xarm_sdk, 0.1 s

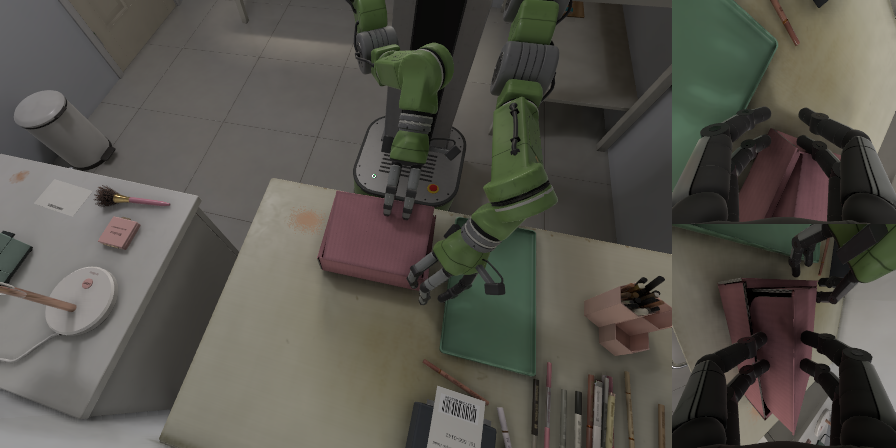R 623 35 108, 72 3 -70, 69 4 72, 36, tips 18 -26 147, 18 26 147, -18 26 146, -18 -26 147. L 754 133 53, 42 -28 -87, 46 -76 46, 30, tips 18 24 147, 18 -22 147, -18 -23 146, -18 24 147. Base. Camera 962 62 691, -41 -21 -89, -31 95 -8
right.set_servo_cartesian([623.4, 35.4, 108.2, 134.0, 0.3, 92.8])
right.set_gripper_position(244)
right.move_thumb(18.2, -25.8, 146.9)
right.move_index(18.4, 26.3, 146.6)
right.move_middle(-18.4, 26.3, 146.4)
right.move_ring(-18.4, -25.7, 146.5)
left.set_servo_cartesian([754.0, 132.7, 53.3, 151.8, -10.8, 36.8])
left.set_gripper_position(202)
left.move_thumb(18.3, 23.5, 146.5)
left.move_index(18.4, -22.5, 146.9)
left.move_middle(-18.4, -23.0, 146.4)
left.move_ring(-18.4, 23.8, 146.6)
base.move(0.0, 0.0, 0.0)

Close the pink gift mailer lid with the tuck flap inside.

right.set_servo_cartesian([622.6, 35.5, 104.2, 134.1, 0.3, 92.8])
right.set_gripper_position(224)
right.move_thumb(18.2, -25.2, 146.9)
right.move_index(18.4, 24.6, 147.3)
right.move_middle(-18.4, 24.4, 146.4)
right.move_ring(-18.4, -23.8, 146.6)
left.set_servo_cartesian([753.3, 132.1, 53.5, 151.7, -10.8, 36.6])
left.set_gripper_position(203)
left.move_thumb(18.3, 23.3, 146.5)
left.move_index(18.4, -22.6, 146.9)
left.move_middle(-18.4, -23.3, 146.6)
left.move_ring(-18.4, 22.0, 146.0)
base.move(-0.1, 0.0, 0.0)
